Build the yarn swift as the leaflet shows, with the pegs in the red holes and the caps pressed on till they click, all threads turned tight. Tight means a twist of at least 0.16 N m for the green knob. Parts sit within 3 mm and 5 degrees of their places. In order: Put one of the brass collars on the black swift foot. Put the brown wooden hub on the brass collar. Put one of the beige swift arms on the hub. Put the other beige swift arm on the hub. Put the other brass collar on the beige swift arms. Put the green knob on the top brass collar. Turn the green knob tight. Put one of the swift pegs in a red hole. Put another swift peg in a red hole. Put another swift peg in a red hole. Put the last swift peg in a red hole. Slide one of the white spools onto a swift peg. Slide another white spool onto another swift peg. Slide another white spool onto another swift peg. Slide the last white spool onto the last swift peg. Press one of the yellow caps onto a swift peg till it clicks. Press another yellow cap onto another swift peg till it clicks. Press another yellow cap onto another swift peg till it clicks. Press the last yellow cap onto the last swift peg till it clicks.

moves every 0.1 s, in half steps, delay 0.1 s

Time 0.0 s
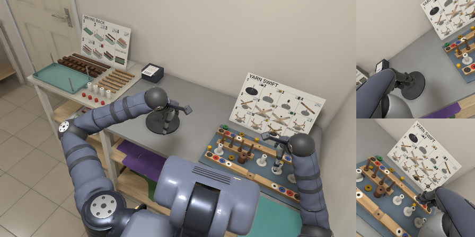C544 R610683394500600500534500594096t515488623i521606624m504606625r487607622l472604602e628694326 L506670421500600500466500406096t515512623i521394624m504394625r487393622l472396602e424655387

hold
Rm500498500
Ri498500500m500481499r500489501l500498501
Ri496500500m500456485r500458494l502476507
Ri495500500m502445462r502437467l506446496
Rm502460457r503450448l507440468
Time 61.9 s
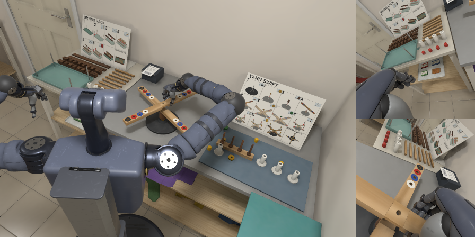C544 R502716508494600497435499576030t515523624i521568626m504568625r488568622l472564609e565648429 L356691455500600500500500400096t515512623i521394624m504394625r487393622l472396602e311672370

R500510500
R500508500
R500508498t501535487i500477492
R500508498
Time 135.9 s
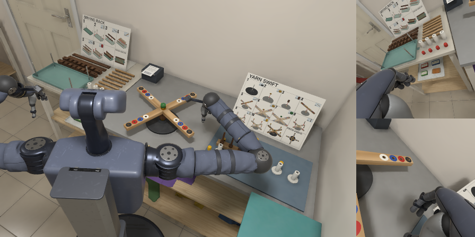C544 R551710473499600500519500598038t515521625i524573626m506573625r490540566l479539559e588676383 L356691455500600500500500400096t515512623i521394624m504394625r487393622l472396602e311673371

R592508453500526500500
R594506454500526500500e495508426
R594506452500526500500e491510434
R592508453500526498500e488508440
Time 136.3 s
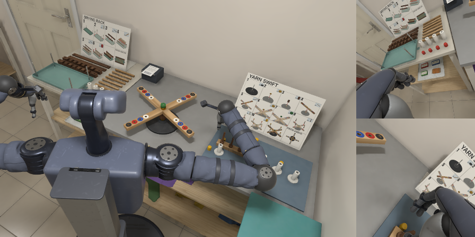C544 R568712464500600500536500593038t515521625i524573626m506573625r490540566l479539559e587677366 L356691455500600500500500400096t515512623i521394624m504394625r487393622l472396602e311673371

R592508453500526498500e488506446 Le500494498
R592508453498528500500e488502454
R592510453500530500500e486502457
R588512455500530498500e489502470
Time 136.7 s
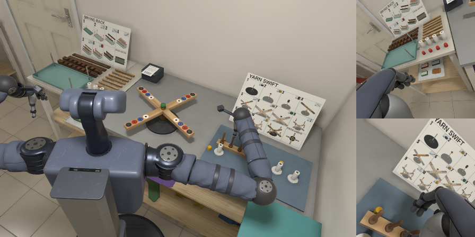C544 R591714453500600500556500583038t515521625i524573626m506573625r490540566l479539559e585678354 L356691455500600500500500400096t515512623i521394624m504394625r487393622l472396602e311673371

R575512463500524498500e491500476
R563514468498516500500e493500482
R545514478500508500500e493502484
R527514487
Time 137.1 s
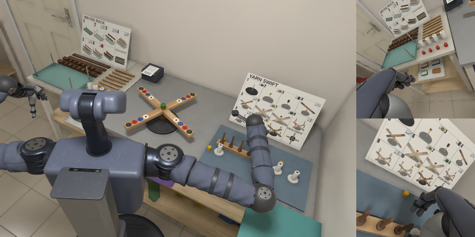C544 R607717445500600499569501573038t515521625i524573626m506573625r490540566l479539559e582679348 L356691455500600500500500400096t515512623i521394624m504394625r487393622l472396602e311673371

R512508492
hold
hold
hold
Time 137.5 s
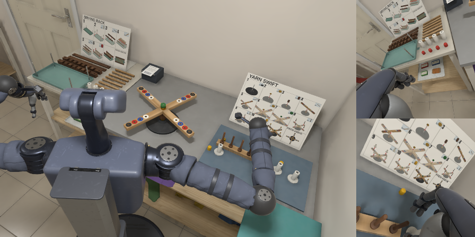C544 R609718444500600500569500573038t515521625i524573626m506573625r490540566l479539559e582679346 L356691455500600500500500400096t515512623i521394624m504394625r487393622l472396602e311672370

R500510504
R502520506500498500500
R502534504
R500546502
